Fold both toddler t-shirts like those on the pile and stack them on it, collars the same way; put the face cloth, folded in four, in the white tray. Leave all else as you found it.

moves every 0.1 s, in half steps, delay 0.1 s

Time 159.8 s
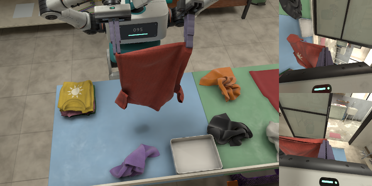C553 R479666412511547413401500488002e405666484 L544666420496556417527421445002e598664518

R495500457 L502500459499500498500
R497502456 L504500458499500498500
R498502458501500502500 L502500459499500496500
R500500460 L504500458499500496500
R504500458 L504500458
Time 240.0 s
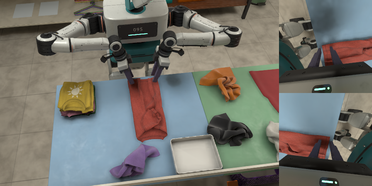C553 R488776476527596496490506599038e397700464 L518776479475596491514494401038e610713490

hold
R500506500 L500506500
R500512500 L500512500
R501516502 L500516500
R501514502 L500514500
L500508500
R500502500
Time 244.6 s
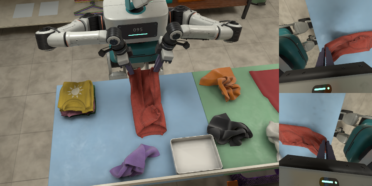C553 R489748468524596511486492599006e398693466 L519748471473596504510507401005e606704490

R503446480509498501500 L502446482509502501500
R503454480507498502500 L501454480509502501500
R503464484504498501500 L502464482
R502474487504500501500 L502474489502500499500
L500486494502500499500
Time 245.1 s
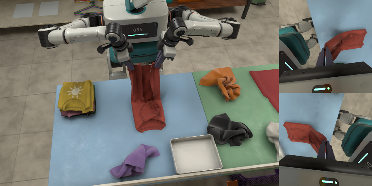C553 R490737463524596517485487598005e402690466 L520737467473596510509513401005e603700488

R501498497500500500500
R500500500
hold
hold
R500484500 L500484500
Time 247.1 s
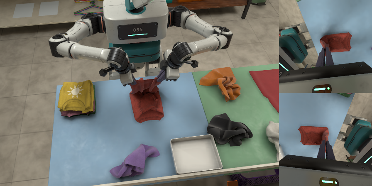C553 R492744443521593532481472594005e413697458 L522743447471592526504528404005e594706479

R505538460507498502500 L505538460506502500500
R505538462506498500500 L505538462507502502500
R505538466506498500500 L505538466507502502500
R502536471506498500500 L502536471506502500500
R503528478504498501500 L503528478
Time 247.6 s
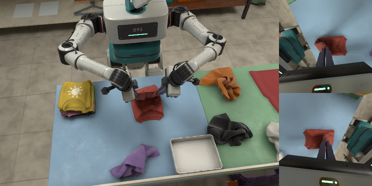C553 R493754433520590539479465591005e422704454 L524754437471590533502535406005e587711474

R501520485503500501500 L501520485502500499500
R502510493 L502510493
hold
R500500500
hold
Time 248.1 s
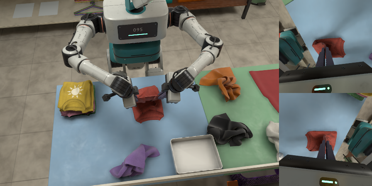C553 R494758430519589541479463591005e425707453 L524758434472590534502536407005e583713472

hold
hold
R502506493 L502508493
R503516484 L503516484
R504526477 L504526477503500501500
R508534474503498501500 L506534475
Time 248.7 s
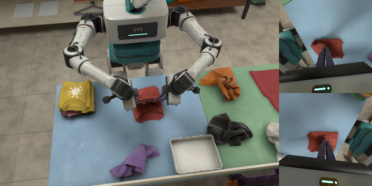C553 R494760428519589541479463591005e427708453 L524760432471589535502537407005e582714472

R506542470 L507542472
R506546470 L506546470
R503546473 L503546473
R503542478 L503542478
R503534484497502499500 L503532484497500499500
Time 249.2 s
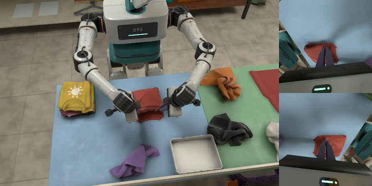C553 R495772421518589542479462590005e436714451 L526771424471589535502537407005e576719469

R503524490 L500524489
R499512496498500501500 L500512494
R499504498
hold
hold
R500498500
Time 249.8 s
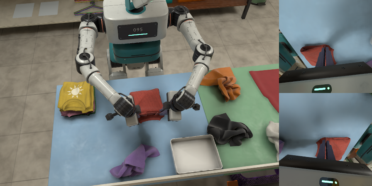C553 R496776419519589541479463591005e438717451 L526776422471589534502536407005e574721468

R502496499500500500510 L502498499500500500510
R501494497499500498509 L501496497500500500509
R501494497499500498513 L501496497500500500513
L499496498
R502496499 L499498498
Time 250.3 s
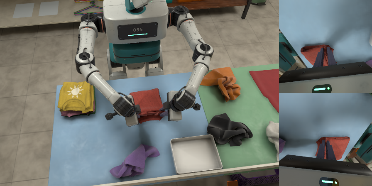C553 R496775418520589540479464591014e438716451 L526775422471589534502536407015e573720468

hold
hold
hold
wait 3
R501500491496500499500 L501498491497500499500
R502500482491502499500 L501498480493498498500
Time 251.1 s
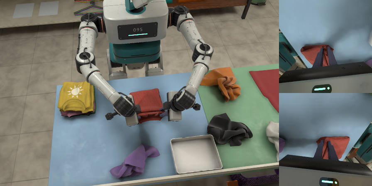C553 R496774418520590540479464591018e438716451 L526775422471590534502536407018e573720468

R502496471489504500500 L502496471489496500500
R504494464487504498500 L506494464485496499500
R506488459480504497500 L506488457480496497500
R504478458478506497500 L506480457478494497500
R502470471482506498500 L504472471480494499500
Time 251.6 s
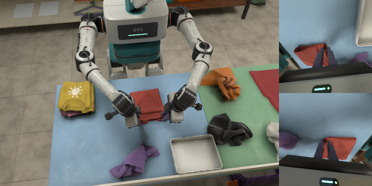C553 R497771408523594524482479596018e437713452 L527772411472594518506521402018e573717468

R503470486487504498500 L502468487487496498500
R502470493489502498500 L501470496490498497500
R499476498491502499500e482476502 L499476498493498498500
R500486500 L502488499
hold
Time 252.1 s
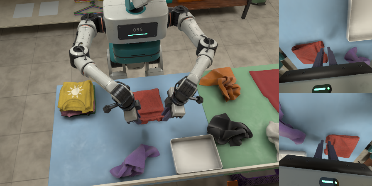C553 R498765406524596515485489598018e433708452 L527765409473596509509512401018e577713470

L500500500
hold
R501500502500500500508 L501498502498500501503
R502498506498496501500 L509496507
R503494509496492501522 L520492514496498501505e540490517
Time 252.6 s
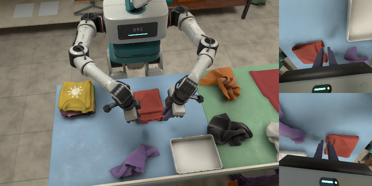C553 R498765406524596515484489598019e433707452 L528765410473596509509512401018e578713470

R508492516493488505500 L532486523492498503500e560490525
R511490524492484507519 L541482532492498501505
R514492531490480508500 L546482539490498502500
R515494535488478507515 L545484543491498503503
R516496537488476507500 L542488546491498503500
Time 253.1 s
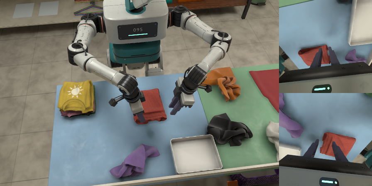C553 R500763412517598510470495595069e432704453 L538761418472596500511503401031e594712478

R514498539490474508510 L538494546491498503503
R515502548492470507500 L535498545492498503500
R517504553495468508510 L534500547494498502500
R516506556495468508500 L530500549494498502500
R517508558494468506511 L529500549495498504505
